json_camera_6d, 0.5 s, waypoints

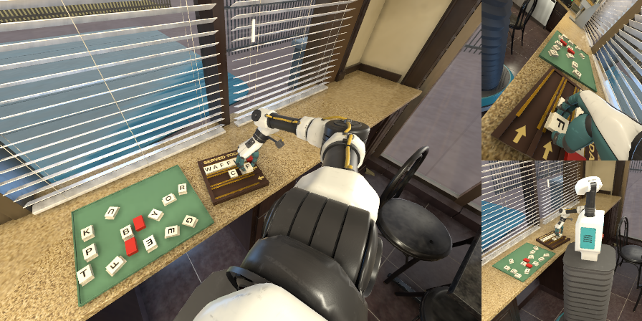R 31 25 830, 0 69 72, -92 29 -27, 29, tips 15 24 124, 24 68 126, 6 68 125, -10 43 56, -22 42 51. Base. Head -56 46. Camera 676, 0 -69 -72
{"arm": {"position": [0.031, 0.025, 0.830], "rotation": [0.396, 0.662, -0.637, -0.918, 0.287, -0.272], "gripper": 0.029, "thumb": [0.015, 0.024, 0.124], "index": [0.024, 0.068, 0.126], "middle": [0.006, 0.068, 0.125], "ring": [-0.010, 0.043, 0.056], "little": [-0.022, 0.042, 0.051]}, "base": [0.000, 0.000, 0.000], "head": [-0.978, 0.800]}

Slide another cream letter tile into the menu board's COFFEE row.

{"arm": {"position": [0.032, 0.025, 0.829], "rotation": [0.396, 0.662, -0.637, -0.918, 0.287, -0.272], "gripper": 0.014, "thumb": [0.017, 0.042, 0.120], "index": [0.023, 0.060, 0.124], "middle": [0.006, 0.060, 0.123], "ring": [-0.011, 0.043, 0.056], "little": [-0.021, 0.042, 0.051]}, "base": [-0.017, -0.045, 0.002], "head": [-0.975, 0.800]}
